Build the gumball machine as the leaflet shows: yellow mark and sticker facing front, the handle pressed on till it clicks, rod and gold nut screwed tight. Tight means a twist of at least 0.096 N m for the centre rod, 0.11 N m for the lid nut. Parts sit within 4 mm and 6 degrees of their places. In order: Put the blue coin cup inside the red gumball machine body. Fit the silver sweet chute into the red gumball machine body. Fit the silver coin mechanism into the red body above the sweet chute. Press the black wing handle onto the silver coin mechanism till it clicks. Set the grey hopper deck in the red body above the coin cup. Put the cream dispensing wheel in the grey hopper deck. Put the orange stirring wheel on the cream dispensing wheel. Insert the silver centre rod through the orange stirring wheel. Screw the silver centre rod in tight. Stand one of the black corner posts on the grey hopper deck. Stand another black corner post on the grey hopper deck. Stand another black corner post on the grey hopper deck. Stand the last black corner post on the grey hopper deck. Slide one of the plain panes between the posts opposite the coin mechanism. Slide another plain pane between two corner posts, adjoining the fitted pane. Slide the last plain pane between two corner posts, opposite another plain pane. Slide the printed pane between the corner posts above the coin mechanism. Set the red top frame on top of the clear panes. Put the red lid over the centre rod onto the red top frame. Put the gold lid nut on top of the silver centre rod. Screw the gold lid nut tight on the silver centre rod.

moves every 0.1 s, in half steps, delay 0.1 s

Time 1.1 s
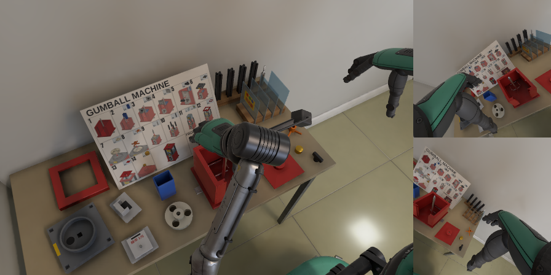C556 R591616360500600500450500586096t515488623i521606624m504606625r487607622l472604602e670612367 L511633330500600500551500414096t515512623i521394624m504394625r487393622l472396602e500648258

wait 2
Li501500500r500511501l500502501
Li502500500m501500500r500542494l502524507
Lm502500500r502564467l506554496
Li502500500r503552448l507561468
Lr502524456l504538454
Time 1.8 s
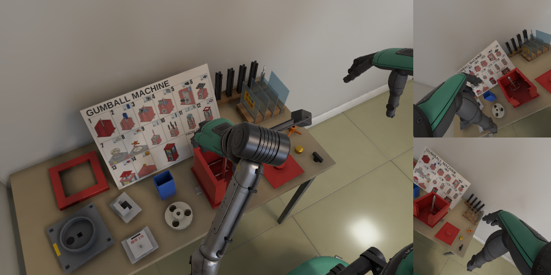C556 R591616360500600500450500586096t515488623i521606624m504606625r487607622l472604602e670612367 L511633330500600500551500414096t515512623i523395624m505394625r488436614l474422609e500648258

Ll502512463
Lr500500495l500500483
Lr500499495l501500495
R507500504500498500500e516498499 Lr500499496
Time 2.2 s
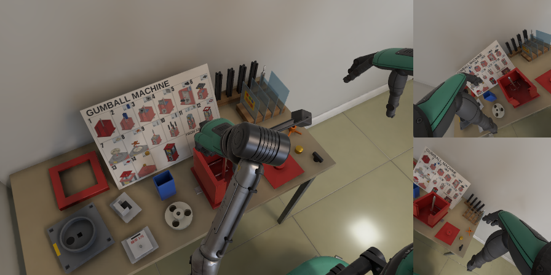C556 R591616360500600500450500586096t515488623i521606624m504606625r487607622l472604602e670612367 L511632330500600500551500414096t515512623i524395624m506394625r490460570l479461562e500648258

R520500511500494500500e534494495 Ll500500499
R541498524500490500500e565494489
R561500536500484500500e592500482
R582498549500480500500e615512474
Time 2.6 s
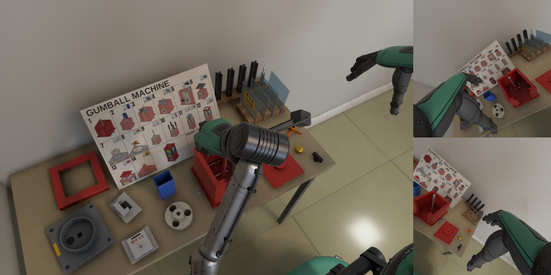C556 R595616362500600500446500584096t515488623i521606624m504606625r487607622l472604602e677611366 L510633330500600500551500414096t515512623i524395624m506394625r490460567l478461560e500648258

R597498556500476503500e615530468
R601504560500474503500e606546465
R597516559500474500500e594548461
R584534552500476500500e582548458
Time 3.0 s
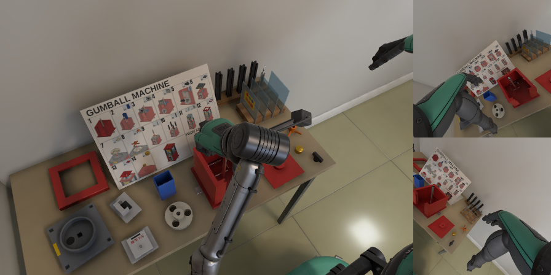C556 R614616373499600501433499574096t515488623i521606624m504606625r487607622l472604602e700617360 L511632330500600500551500414096t515512623i524395624m506394625r490460566l478461560e500648258

R570556543500480500500e574548455
R558578536500484500500
R548598529500488500500
R539600523500490500500
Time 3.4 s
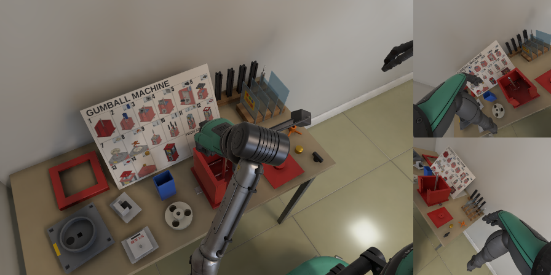C556 R629627383499600501423499563096t515488623i521606624m504606625r487607622l472604602e716627350 L511633330500600500551500414096t515512623i524395624m506394625r490460566l478461560e500648258

R532592519500492500500
R523570514500494500500
R515548510500496500500
R508526506
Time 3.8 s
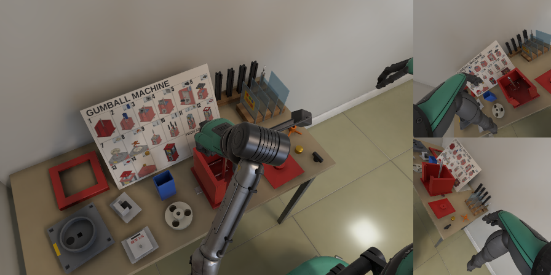C556 R636646387499600501419499558096t515488623i521606624m504606625r487607622l472604602e726631339 L511633330500600500551500414096t515512623i524395624m506394625r490460566l478461560e500648258

R504510501
hold
hold
hold
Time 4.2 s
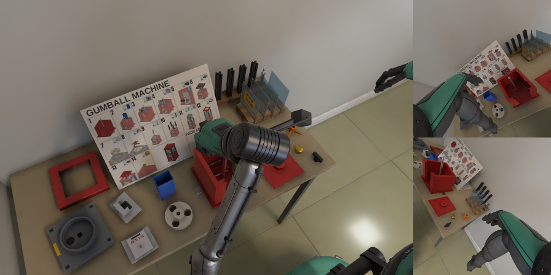C556 R637650388499600501418499558096t515488623i521606624m504606625r487607622l472604602e728631337 L511633330500600500551500414096t515512623i524395624m506394625r490460566l478461560e500648258

R500500500
B500501500
B501509500
B504522500
B506536500
L486504494 B508547500
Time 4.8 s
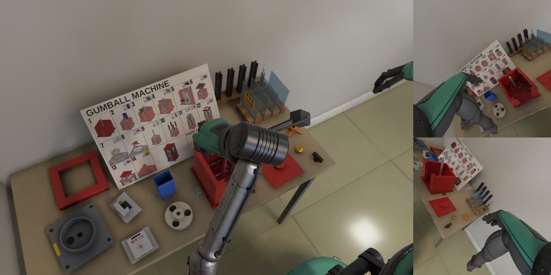C556 R635650387498600501418498558096t515488623i521606624m504606625r487607622l472604602e724631336 L509632329500600500551500414096t515512623i524395624m506394625r490460566l478461560e496648257

B509556500
B510560500
B510560500
B509556500
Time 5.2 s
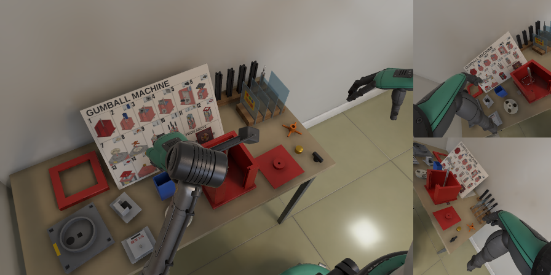C556 R612650379499600501418499558096t515488623i521606624m504606625r487607622l472604602e703631328 L486633320500600500551500414096t515512623i524395624m506394625r490460566l478461560e475648249

B508548500
B506537500
B504523500
hold
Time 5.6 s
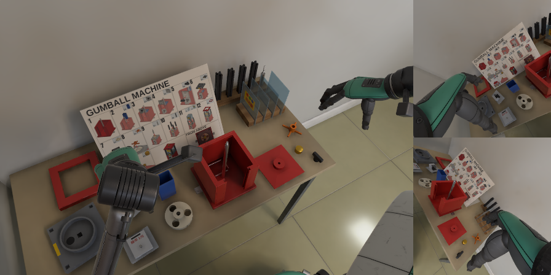C556 R592650371500600501418499558096t515488623i521606624m504606625r487607622l472604602e684631321 L466633313501600500551500414096t515512623i524395624m506394625r490460566l478461560e456648241

hold
hold
hold
hold
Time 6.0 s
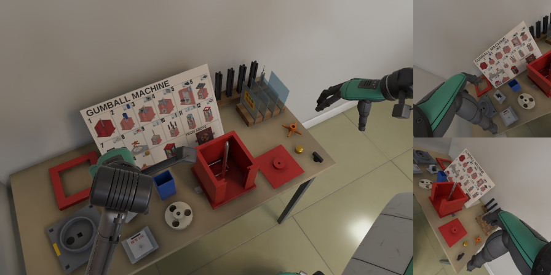C556 R592650371499600501418499558096t515488623i521606624m504606625r487607622l472604602e682631320 L465632313500600500551500414096t515512623i524395624m506394625r490460566l478461560e454648241

hold
hold
hold
L503510509500508500500t500496501i500507501m500504500e497498486
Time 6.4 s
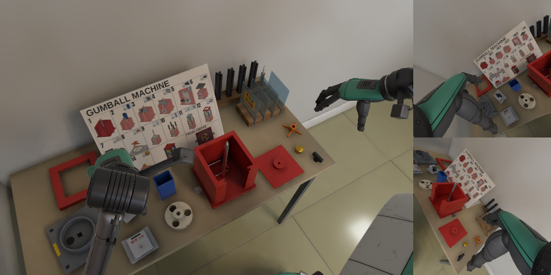C556 R591650371499600501418499558096t515488623i521606624m504606625r487607622l472604602e681631320 L464633312500600500551500414096t515512623i524395624m506394625r490460566l478461560e454648241

L501524516500520500500t500491501i500512501m500509500e495498472
L501546527500536500500t500489501i500514501m500512500e493500462
L504564538500552500500t500488500i500505500m500512500e496514465
L508582551500566500500t500495500i500504500m500505500
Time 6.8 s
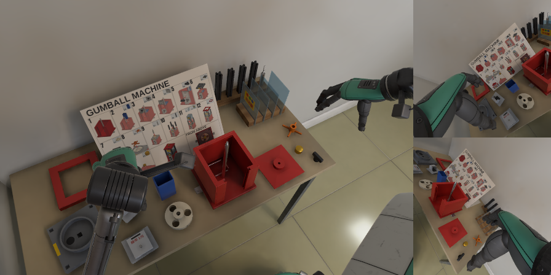C556 R591650371499600501418499558096t515488623i521606624m504606625r487607622l472604602e682631320 L465637316500600500538500408085t515504624i524406626m506402625r490460566l478461560e453647236

L509594561501576499500t500495500m500505500
L509600564501580499500t500493501i500504500r500500499
L509600564503580500500t500498500i500501500m500502500
L509600564501580501500t500495500i500502500m500502500
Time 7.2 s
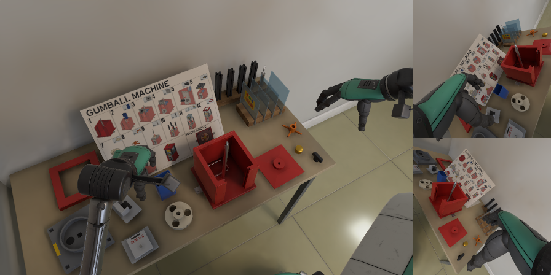C556 R591650371499600501418499558096t515488623i521606624m504606625r487607622l472604602e682631320 L467656328500600499488499401071t515496624i524410626m506410625r490460566l478461560e455655236

L511600562501580501500t500502500i500499500m501500500
L512598561500576500500
L511594557500572500500i500499500
L508580545501560501500
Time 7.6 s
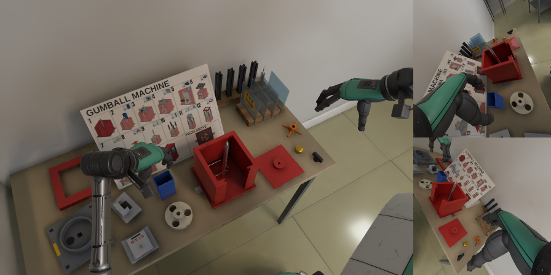C556 R591650371499600501418499558096t515488623i521606624m504606625r487607622l472604602e682631320 L468676341500600499436499423069t515495625i524411626m507411625r490460566l478461560e461661250

L505562534501544501500
L503542520501526501500
L501524510501512501500
L500510503501504501500
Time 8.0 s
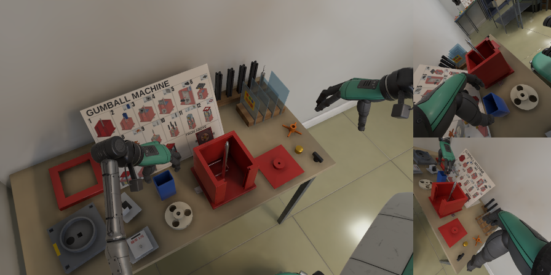C556 R591650371499600501418499558096t515488623i521606624m504606625r487607622l472604602e682631320 L470690349500600500414500449070t515496625i524411626m507411625r490460566l478461560e467662262

hold
hold
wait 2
L499498499
hold
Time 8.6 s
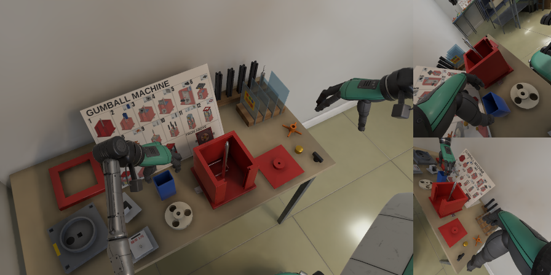C556 R591650371499600501418499558096t515488623i521606624m504606625r487607622l472604602e682631320 L470692349499600500413500450070t515496625i524411626m507411625r490460566l478461560e467662262

hold
hold
L499506499
L497512500501500499500
L497522503501498499500
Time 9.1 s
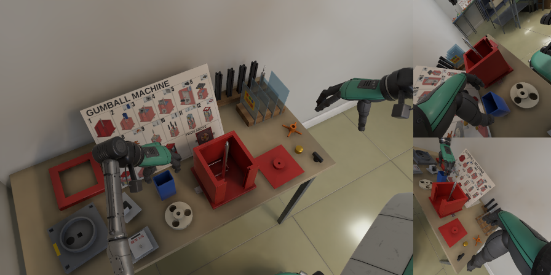C556 R591650371499600501418499558096t515488623i521606624m504606625r487607622l472604602e682631320 L469692349499600500413500450070t515496625i524411626m507411625r490460566l478461560e467662262

L499526504500498497500
L499530501
L499528501501500499500
L500522500
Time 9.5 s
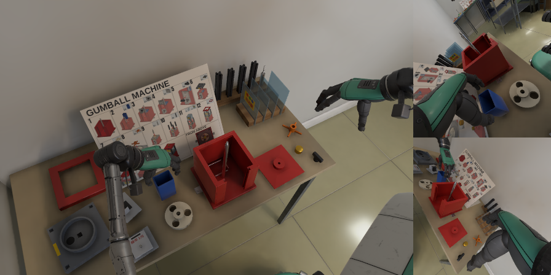C556 R591650371499600501418499558096t515488623i521606624m504606625r487607622l472604602e682631320 L469698350501600501414501449070t515496625i524411626m507411625r490460566l478461560e468664262

L501514499
hold
hold
hold
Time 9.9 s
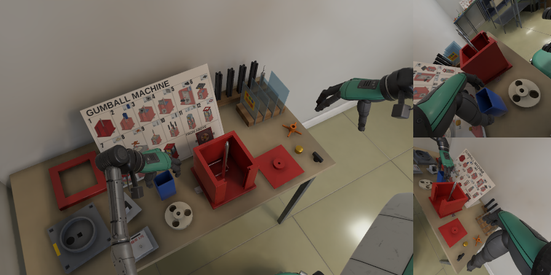C556 R591650371499600501418499558096t515488623i521606624m504606625r487607622l472604602e682631320 L469701350501600501414502449070t515496625i524411626m507411625r490460566l478461560e469665262

Lt500496500i500505500m500506500
Lt500491500i500510500m500511500
Lt500490500i500511500m500512500
Lt500490500i500504500m500505500
Lt500502500i500505500m499500500
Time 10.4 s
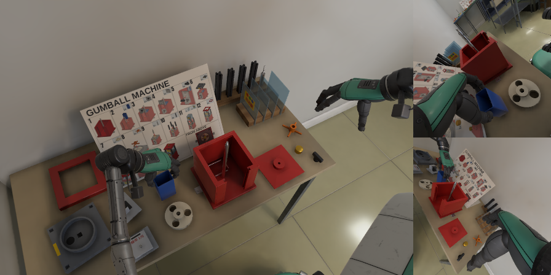C556 R591650371499600501418499558096t515488623i521606624m504606625r487607622l472604602e682631320 L469701350501600501414502449053t515489625i524420626m507420626r490460566l478461560e469665262

Lt500492499i499505499m499505499l501499499
L500500500t501480497i499511498m499512497r500500497l501499497
Lt502469494i499514498m500515496
L500496500r500500497l501500497
L500490500t502468493i499516498m500516496r500500497l501500498
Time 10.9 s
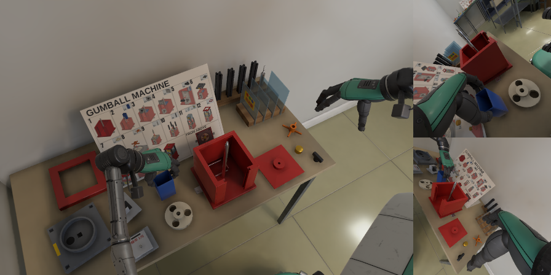C556 R591650371499600501418499558096t515488623i521606624m504606625r487607622l472604602e682631320 L469701350501600501414502449051t515488625i524422625m506422625r490460563l479460557e469665262

L500476503t502469493l500500498
L500462506t502471493i498515497r500500497l500500498
L503444514t502472494i498514497m499514496l500500498
L505426525t502475495i499513498m499513497r500499497l500499498
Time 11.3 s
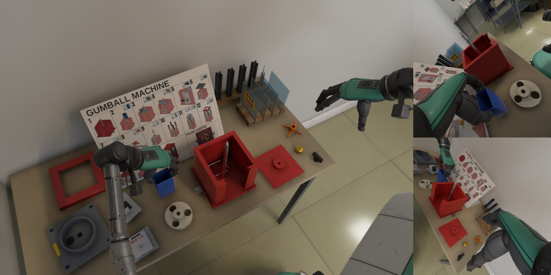C556 R591650371499600501418499558096t515488623i521606624m504606625r487607622l472604602e682631320 L469696350501600501414502449050t515487624i524422626m507422625r490460560l479460555e468663263

L508408537t502476496i499511498l500499498
L512396541t502478497m500511498r500499498l500499498
L524392541t501479497i499510499r500499498
L535398538500502503500t501480497l500499499
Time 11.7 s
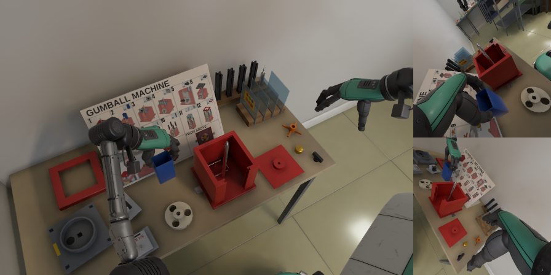C556 R591650371499600501418499558096t515488623i521606624m504606625r487607622l472604602e682631320 L470679357502600501414502450050t515488624i524422625m506422625r490459558l478459552e471653272

L553414537m500510498r500499499
L573436537r500499499
L592460539500502500500e534474531
L606478539
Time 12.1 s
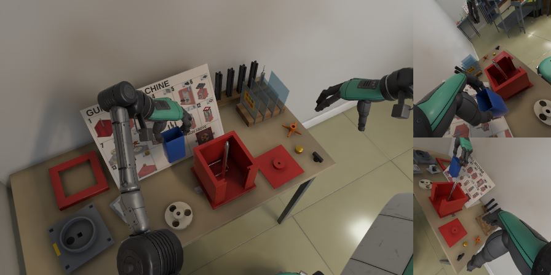C556 R591650371499600501418499558096t515488623i521606624m504606625r487607622l472604602e682631320 L481661365501600501413501450051t515488624i524422626m506422626r490458556l478458551e478642281

L609492530500502500500
L606498516
L588504503501502501500
L564508493
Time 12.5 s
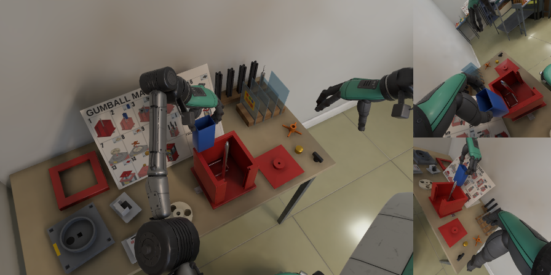C556 R591650371499600501418499558096t515488623i521606624m504606625r487607622l472604602e682632320 L503658372500600500412501452051t515488624i524422626m506422626r490457556l478458551e485641286

L537512492501502499500
L517512494
L504510499
hold
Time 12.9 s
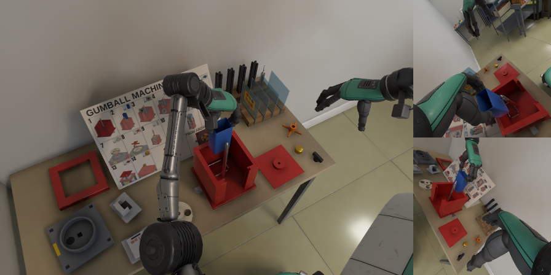C556 R591650371499600501418499558096t515488623i521606624m504606625r487607622l472604602e682632320 L513660371500600501412501453051t515488624i524422626m506422626r490457556l478458551e485646286

hold
hold
L499508499
L500518500
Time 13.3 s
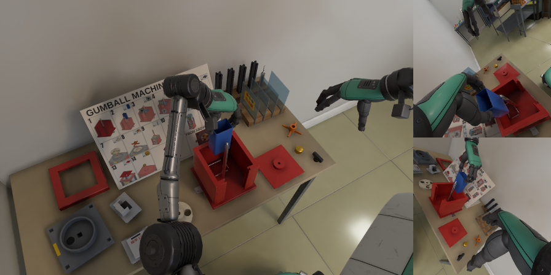C556 R591650371499600501418499558096t515488623i521606624m504606625r487607622l472604602e682631320 L513661371500600501412501453051t515488624i524422626m506422626r490457556l478458551e485646286

L501534499
L503544500501500499500
L501552499
L501552499
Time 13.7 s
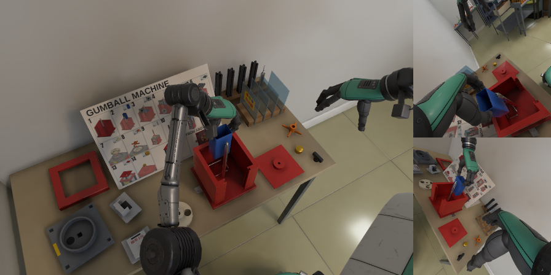C556 R591650371499600501418499558096t515488623i521606624m504606625r487607622l472604602e682631320 L513669371501600501412501453051t515488624i524422626m506422626r490457556l478458551e485650285

L501554499
L503554500503500500500
L503552500
L501552499t501479497m499511497
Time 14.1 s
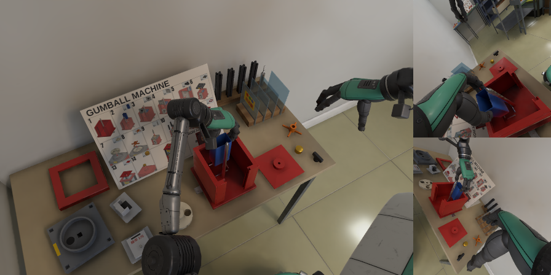C556 R591650371499600501418499558096t515488623i521606624m504606625r487607622l472604602e682631320 L513681371501600502412502453051t515488624i524422626m506422626r490457556l478458551e485657283

L500554500e499518490
L500550500501502499500
L501538499
L503526500
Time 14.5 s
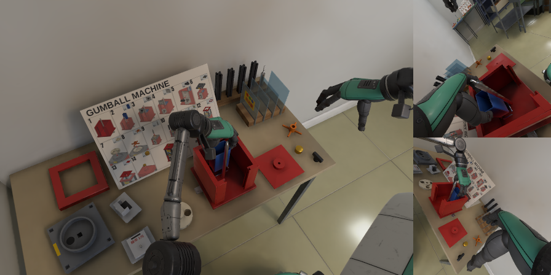C556 R591650371499600501418499558096t515488623i521606624m504606625r487607622l472604602e682631320 L513692371502600503412503453051t515488624i524422626m506422625r490457556l478458551e485661281

L501512499
L500502500
L500498500
hold
hold
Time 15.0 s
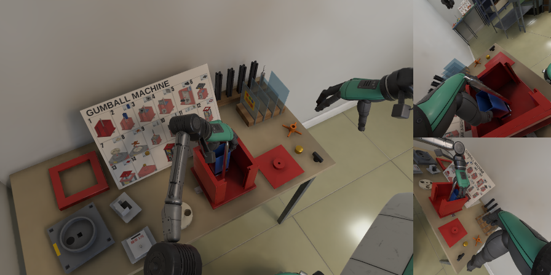C556 R591650371499600501418499558096t515488623i521606624m504606625r487607622l472604602e682631320 L513694371502600503412503453051t515488624i524422626m506422625r490457556l478458551e485663280

hold
L500500500
L499502499
L497506500
L497508500
L499510499
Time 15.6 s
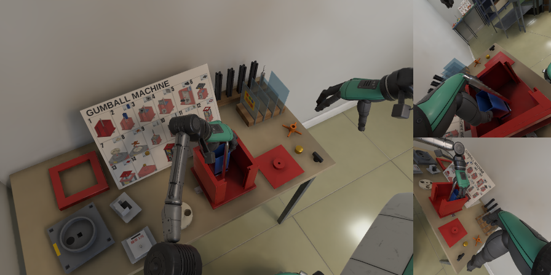C556 R591650371499600501418499558096t515488623i521606624m504606625r487607622l472604602e682631320 L513695371502600503412503453051t515488624i524422626m506422625r490457556l478458551e485663280

L499510499t500478497m500511497
L500510500
L500510500
L501508499
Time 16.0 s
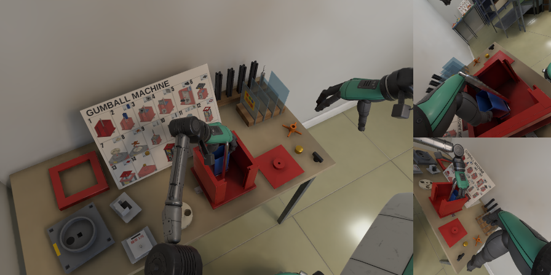C556 R591650371499600501418499558096t515488623i521606624m504606625r487607622l472604602e682631320 L513697371502600503412503453051t515488624i524422626m506422625r490457556l478458551e485664280

hold
hold
L500502500t501482498i500509499m500509498
Lt500493500i500503500m500504500
L500504500t500501500i500499500m500499500
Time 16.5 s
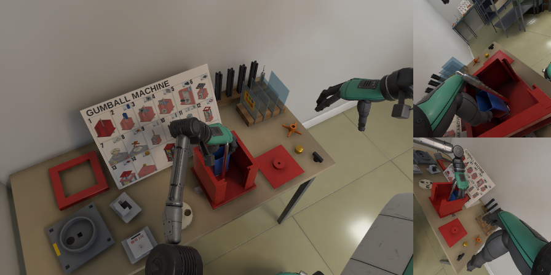C556 R591650371499600501418499558096t515488623i521606624m504606625r487607622l472604602e682631320 L513698371502600503412503453051t514488624i524422626m506422625r490457556l478458551e486664280

L499502499t500501500
L499496499t500501500i500498500m500498500
L500486500t500502500i500498500m500498500
L500472500t500504500i500494500m500494500r500500501l500500501
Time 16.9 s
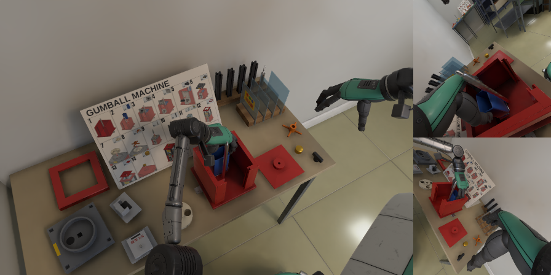C556 R591650371499600501418499558096t515488623i521606624m504606625r487607622l472604602e682631320 L513698371502600503412503453055t514490624i524420626m506420626r490457556l478458551e486664280

L500462500t501504500i500494500m500494500r500500503l501502503
L500450500t501501500r500501504l501502505
L500438500r500502507l500501503
L501426499r500501504l500500502
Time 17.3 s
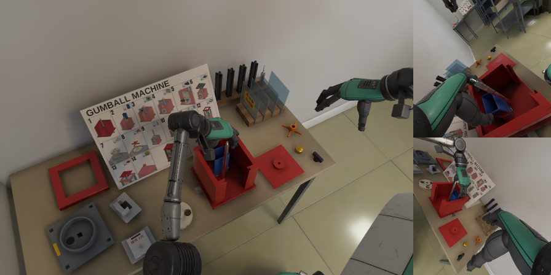C556 R591650371499600501418499558096t515488623i521606624m504606625r487607622l472604602e682631320 L513689371502600503412503453064t515494624i524414626m506414626r490458559l479460555e485662281

L501420499r499500503l500500502
L503422500r500500502
L503430500r500500502l500500502
L500446500r500500502l500500502
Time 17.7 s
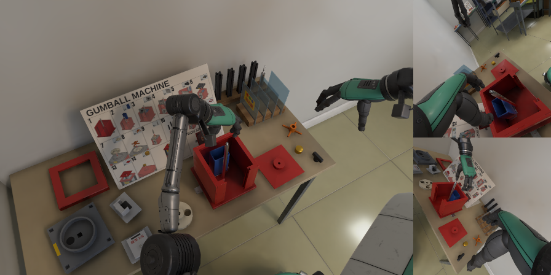C556 R591650371499600501418499558096t515488623i521606624m504606625r487607622l472604602e682631320 L513673371502600503411503454064t515493624i524414626m506414626r490459564l478460557e484655283

L499464499r500500502
L499484499r500501501
L500494500l501500501
hold
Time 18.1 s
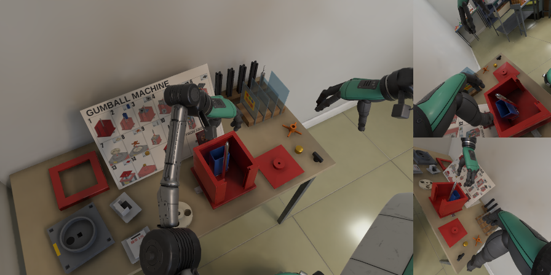C556 R591650371499600501418499558096t515488623i521606624m504606625r487607622l472604602e682631320 L513667371502600503411503454064t515493624i524414626m506414626r490460566l478460559e485651285

Ll501501501
L499500499500500503500t500502500i500498500m500498500
L490500496499492504500
L476498490496480507500
L455500483491464511500e466500474
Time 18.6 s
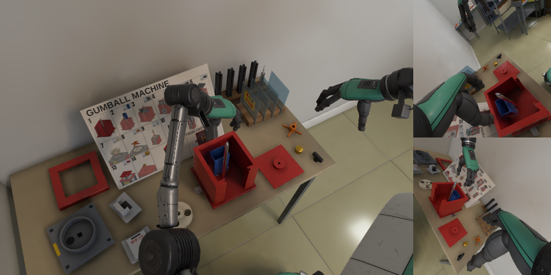C556 R591650371499600501418499558096t515488623i521606624m504606625r487607622l472604602e682631320 L512667370499600502413501450067t515494624i524412626m506412626r490460566l479461560e484651284

L435500474489450517500e456496467
L417500467486436523500e452494460
L407500463486428528500
L403498461488424531500
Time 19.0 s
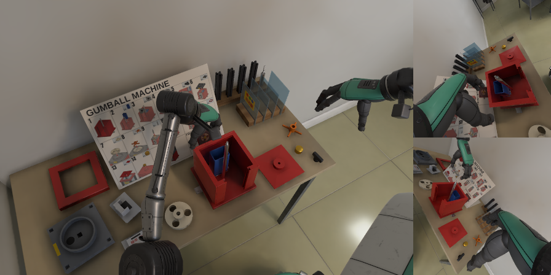C556 R591650371499600501418499558096t515488623i521606624m504606625r487607622l472604602e682631320 L497667364487599491440485422067t515494624i524412626m506412626r490460566l479461560e476650278

L403498461490424535500
L403498461494424540500
L404500460495426544500
L408512461498432544500
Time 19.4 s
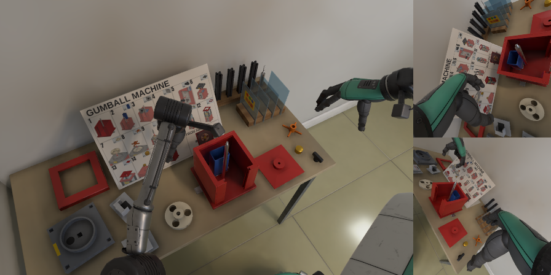C556 R591650371499600501418499558096t515488623i521606624m504606625r487607622l472604602e682631320 L476667355473592473496471404067t515494624i524412626m506412626r490460566l479461560e469647271

L414526467501440544500
L424552471503448540500
L434574473503456537500
L444596477503462534500e499530487
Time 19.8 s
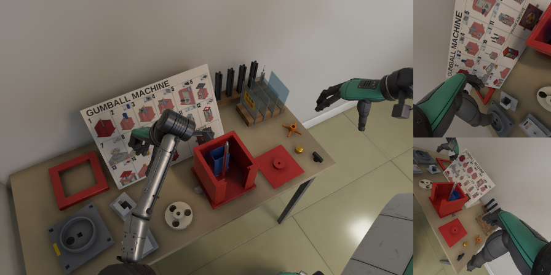C556 R591650371499600501418499558096t515488623i521606624m504606625r487607622l472604602e682631320 L458674347462583460543478413067t515494624i524412626m506412626r490460566l479461560e466648267

L451610478503468531500
L453614481504472527500
L456610481504474524500
L462594481503478523500
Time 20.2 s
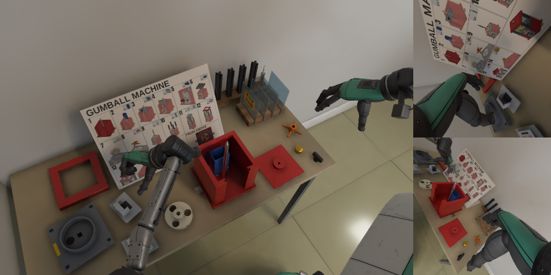C556 R591650371499600501418499558096t515488623i521606624m504606625r487607622l472604602e682631320 L447696343455575452566491425067t515494624i524412626m506412626r490460566l479461560e467656265

L469574483503484517500
L479548487501492510500
L489528491500496506500
L496510496
